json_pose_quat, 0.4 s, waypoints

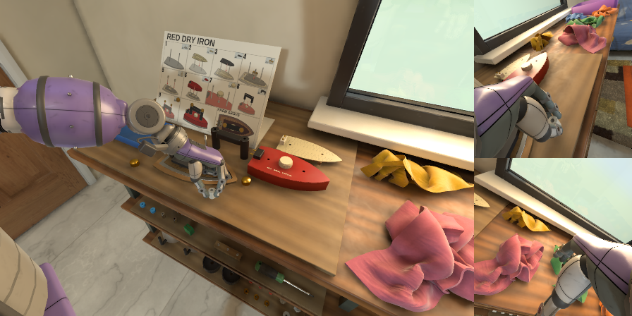R 462 -202 218, 0 0 -100, 100 0 0, 96, tips 15 -12 123, 21 106 124, 4 106 125, -13 107 122. L 377 309 48, -17 -26 -95, -85 53 0, 9, tips 15 -34 125, 23 -56 125, 6 -60 126, -10 -43 56. Base. Head 41 43. Camera 175 54 455, 55 48 -68, 65 -76 0
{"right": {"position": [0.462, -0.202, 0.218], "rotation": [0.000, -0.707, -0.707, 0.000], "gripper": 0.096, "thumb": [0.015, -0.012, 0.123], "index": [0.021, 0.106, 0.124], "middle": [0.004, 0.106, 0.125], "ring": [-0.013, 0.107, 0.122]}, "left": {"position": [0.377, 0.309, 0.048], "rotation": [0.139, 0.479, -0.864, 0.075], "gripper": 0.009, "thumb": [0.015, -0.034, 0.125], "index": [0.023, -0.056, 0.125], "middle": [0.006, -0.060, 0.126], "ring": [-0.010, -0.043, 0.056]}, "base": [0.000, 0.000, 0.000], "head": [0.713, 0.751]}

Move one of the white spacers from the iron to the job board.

{"left": {"position": [0.378, 0.309, 0.036], "rotation": [0.085, 0.481, -0.871, 0.060], "gripper": 0.000, "thumb": [0.015, -0.047, 0.121], "index": [0.023, -0.052, 0.124], "middle": [0.006, -0.051, 0.122]}, "head": [0.712, 0.751]}
